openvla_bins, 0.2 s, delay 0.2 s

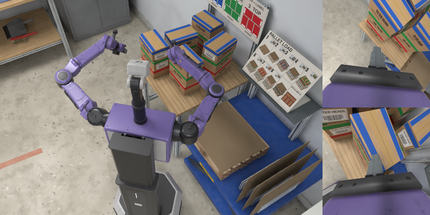R 136 -316 1953, 26 1 96, 86 -46 -23, 0. L -238 -369 1951, 39 8 92, 90 21 -39, 0. Base. Camera 1705, -2 -60 -80

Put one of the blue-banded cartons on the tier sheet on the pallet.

128 128 128 128 128 128 0 128 128 128 128 128 128 1 146 128 117
